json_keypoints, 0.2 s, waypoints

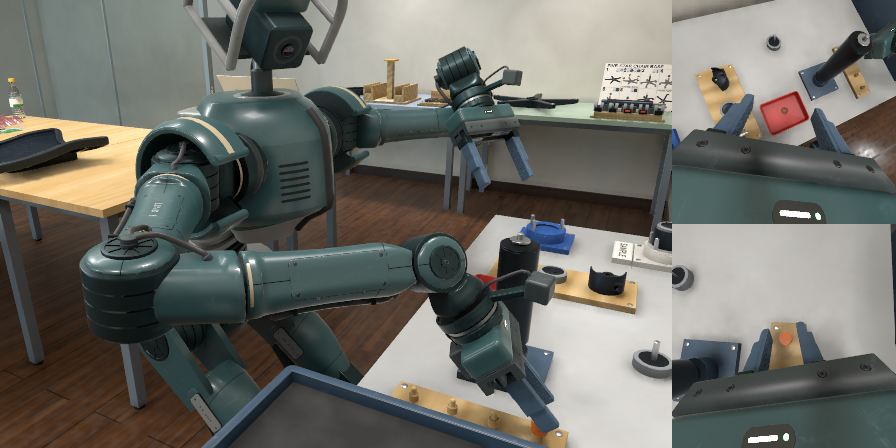R 569 -253 837, 62 14 -77, 25 -97 2, 35. L 437 91 1003, 53 -37 -76, -57 -82 0, 80. Base. Camera 610 -804 1245, -45 82 -35, 88 47 -1
{"right": {"points": [495.3, -269.6, 930.3, 562.7, -226.1, 836.9, 576.2, -279.0, 838.0]}, "left": {"points": [373.7, 135.2, 1094.8, 408.6, 49.7, 1003.4, 465.8, 131.8, 1003.1]}, "base": [0.0, 0.0, 0.000]}

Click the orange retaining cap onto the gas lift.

{"right": {"points": [495.2, -269.6, 918.3, 562.7, -226.1, 824.9, 576.2, -279.0, 826.0]}, "left": {"points": [373.6, 135.2, 1094.9, 408.5, 49.6, 1003.5, 465.7, 131.8, 1003.2]}, "base": [-0.2, 0.0, 0.000]}
